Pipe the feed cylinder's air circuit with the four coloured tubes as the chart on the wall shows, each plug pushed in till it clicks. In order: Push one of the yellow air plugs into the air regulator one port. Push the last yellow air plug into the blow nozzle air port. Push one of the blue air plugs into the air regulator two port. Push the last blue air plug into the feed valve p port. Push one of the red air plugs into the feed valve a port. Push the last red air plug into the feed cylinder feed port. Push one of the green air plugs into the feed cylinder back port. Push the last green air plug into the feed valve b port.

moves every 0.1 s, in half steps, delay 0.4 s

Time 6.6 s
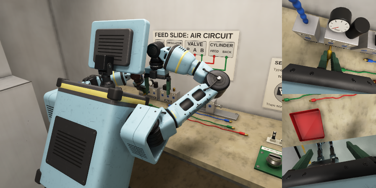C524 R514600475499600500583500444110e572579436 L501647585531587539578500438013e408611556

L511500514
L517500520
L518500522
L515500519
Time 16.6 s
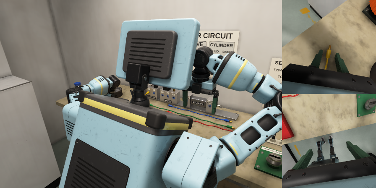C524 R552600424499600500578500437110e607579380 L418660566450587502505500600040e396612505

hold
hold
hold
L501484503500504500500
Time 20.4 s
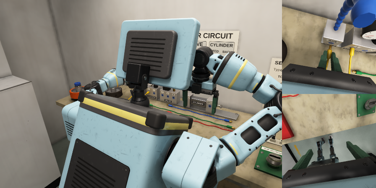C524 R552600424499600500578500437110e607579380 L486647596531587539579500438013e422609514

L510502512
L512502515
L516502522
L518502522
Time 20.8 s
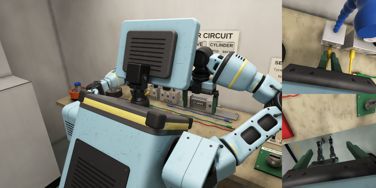C524 R552600424499600500578500437110e607579380 L487648598531587539579500438013e425609514

L514502521
hold
L506502510
L504502506
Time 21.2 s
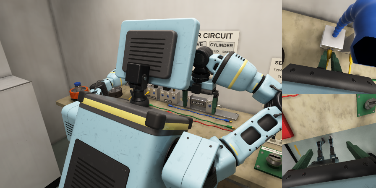C524 R552600423500600500578500437110e607579380 L489647600531587538578500438013e430609514

L503502504
hold
hold
L504502505500500500516
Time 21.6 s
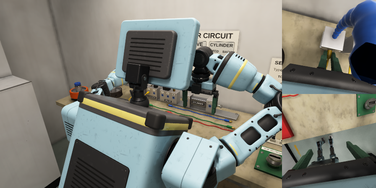C524 R552600423500600500578500437110e607579380 L489648601531587538578500438013e433609515

L503502504
hold
L498498499
hold
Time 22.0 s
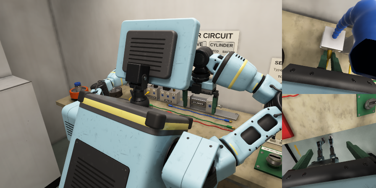C524 R552600424500600500578500437110e607579380 L490648601531587539579500438016e432609515

hold
hold
hold
hold
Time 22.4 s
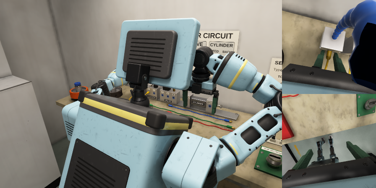C524 R552600424499600500578500437110e607579380 L490648601531587539579500438029e432609515

L496484494500498500500e490486502
L495468484498492499500
L494462459495482497500
L499468432493474496500
L507480416494468495500
L519494404492462494500
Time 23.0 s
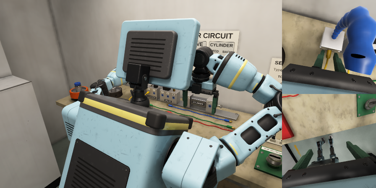C524 R552601424499600500578500437110e607579380 L489645600530587539579500439029e431608515

L533506405492456494500
L546508414491454491500e506494501
L560508423492452489500e533492506
L568506429492452489500e552492508
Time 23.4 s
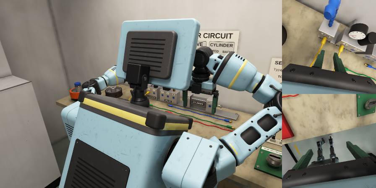C524 R552600424499600500578500437110e607579380 L490640585525588541590494458029e419605513

L573508436495452488500
L576510442495452488500
L584504451497452487500
L586508459497452487500
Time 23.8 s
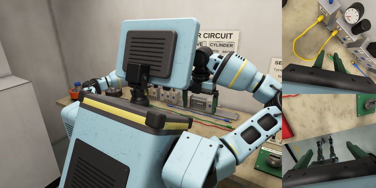C524 R552600424500600500578500437110e607579380 L501641566516589543599486492029e420605513

L591508470499454488500e604500490
L596508484501458489500e613496481
L587518493503464490500e598504476
L567532496502472492500
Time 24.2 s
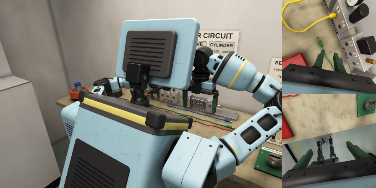C524 R552600424500600500578500437110e607579380 L519642554508589545593477529029e436605515

L538536499500484496500
L515528501
L502518501501500498500
L500508500
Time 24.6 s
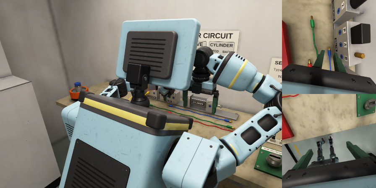C524 R553600424499600500578500437110e607579380 L538646551501588547578470555029e460605511

L500502500
hold
hold
L500504504504488505496
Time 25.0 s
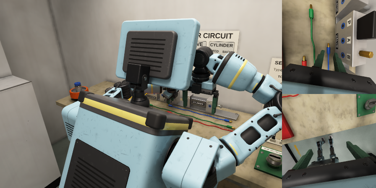C524 R552600424500600500578500437110e607579380 L541651551500588547575469559029e466608509

L501510507510476507500
L504516506512470511500
L504522506512466513500
L503532504509476509500
L501536503506488505500
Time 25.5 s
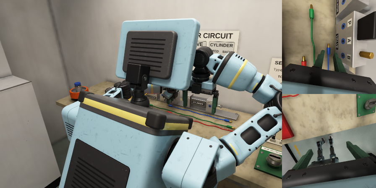C524 R552600424500600500578500437110e607579380 L541652551497588548573469561025e468608508

L499530502
L500518500500500500474
L500512500
hold
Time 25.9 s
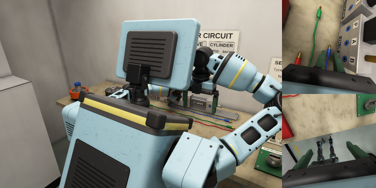C524 R553600424499600500578500437110e607579380 L542657552480583552561469573025e479611502

hold
hold
hold
L499486502500502500500e495484504
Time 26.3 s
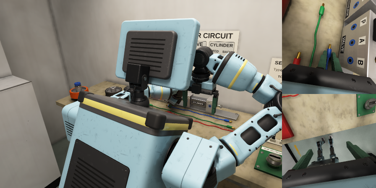C524 R552600423500600500578500437110e607579380 L542660552478582552560469574014e480613501

L496462503499508502500
L485438508496524503500
L469434513493542505500
L453450521492556507500
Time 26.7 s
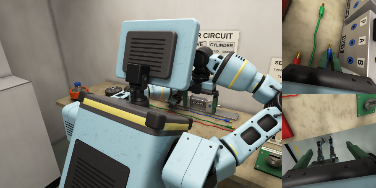C524 R552600424499600500578500437110e607579380 L542660552478582553560469574013e480613501

L446472526493564510500
L443480527494566512500e397486531
L443480525495566513500e401482522
L443480525495566513500
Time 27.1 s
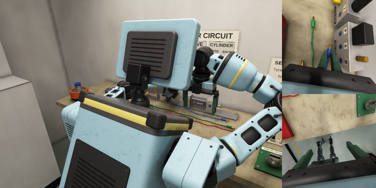C524 R552600424499600500578500437110e607579380 L537648554488583554577473558013e471606506

L441480524497566514500
L441480524500566513500
L443480525503566513500
L443482525504566513500e427496494
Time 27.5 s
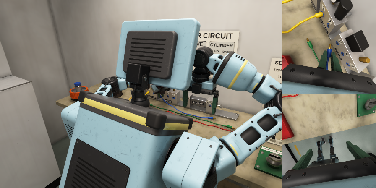C524 R552601424499600500578500437110e607579380 L524643560507585552598483514013e448603513

L446490526504564513500e441494492
L470516532503546508500e472508497
L498540535502526505500
L512540529
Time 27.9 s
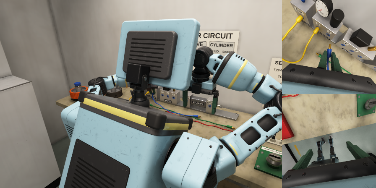C524 R552600424499600500578500437110e607579380 L511639565523586545593494464013e429603514

L515516519
L507506508
L501502503
L502500501500502500500
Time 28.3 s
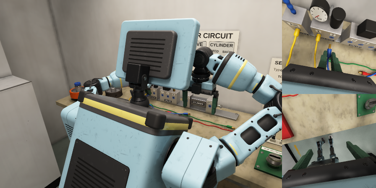C524 R552601424499600500578500437110e607579380 L507643572531587539579500438013e422604513

hold
L500500500
hold
hold
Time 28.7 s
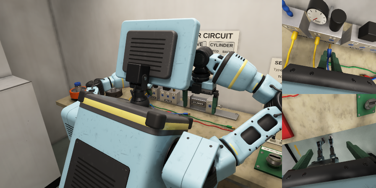C524 R552600424499600500578500437110e607579380 L508645574531587539579500438013e425605514

L503502504499502502500
L506504505496504503500
L508506506496504503500
L505506507
L505504507
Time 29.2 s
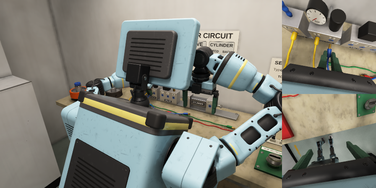C524 R552600424499600500578500437110e607579380 L508645574531587539578500438013e425605514

L504504509
L506504510
L506504510
L510502512
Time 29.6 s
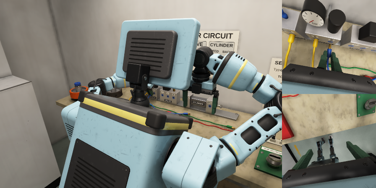C524 R552600424499600500578500437110e607579380 L510646576530588537577500436013e428606514

L512500515
L516500522
L520500523
L515500519
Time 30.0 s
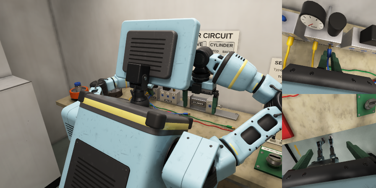C524 R552600424499600500578500437110e607579380 L511647578531588537577500436013e430606514

hold
L505500507
L500500500
hold
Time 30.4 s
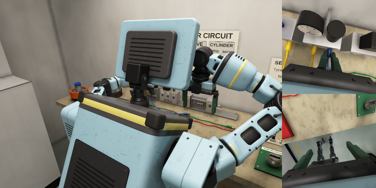C524 R552600423500600500578500437110e607579380 L513647581529589535577500436013e436606515

hold
hold
L501500498500502500516
hold
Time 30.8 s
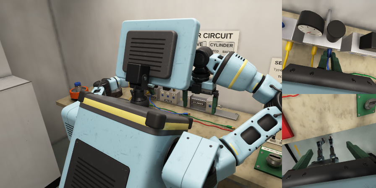C524 R552600424499600500578500437110e607579380 L513647581530588536577500436013e436606515

hold
hold
hold
hold
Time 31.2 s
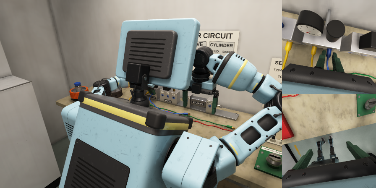C524 R552600424499600500578500437110e607579380 L514647580530588536576500435029e435606515

L496484494
L498466486500506500500
L516456463501516498500e491478500
L542460440501526498500e498478499
L561474428500532500500
L573490423500536500510
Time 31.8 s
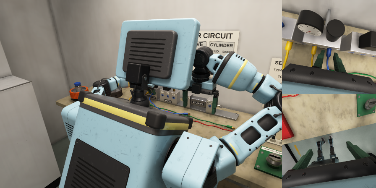C524 R552600424499600500578500437110e607579380 L513645580530588536576500435029e434606515

L576496422501536498500
L577496420499536497500e534498499
L577494420498538499500e544496498
L577494420500538500500e549500496
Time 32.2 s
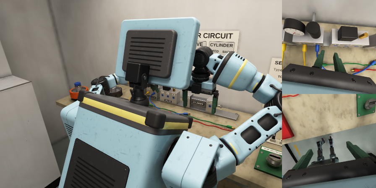C524 R552600424499600500578500437110e607579380 L521637568537588531564500423029e434602514

L576496422501536498500e550500494
L574498421499536497500e551502492
L574496421499536497500e555500490
L569500425501534498500
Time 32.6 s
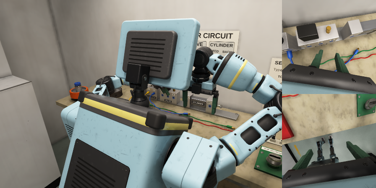C524 R552601424499600500578500437110e607579380 L538636551545587519539500408039e442602514

L559512438501528498500
L541530454498520499500
L521532477498512499500
L505526494
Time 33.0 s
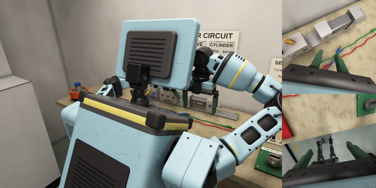C524 R552601424499600500578500437110e607579380 L555636533549587506513500401039e454603512

L500514500
hold
hold
hold
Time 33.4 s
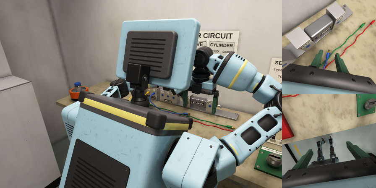C524 R552600424499600500578500437110e607579380 L564640523550587498496500400039e462606510

hold
L501518498499502506484
L500536496501504512500
L500552496501506516500
L500558496503508517500
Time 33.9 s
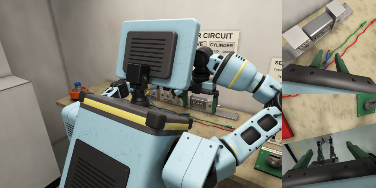C524 R552600424499600500578500437110e607579380 L564642523550586498496500400039e461607510

L498560495503506513500e520514492
L499552497501502507500e507516495
L498536499e501512498
L498524499499500502476
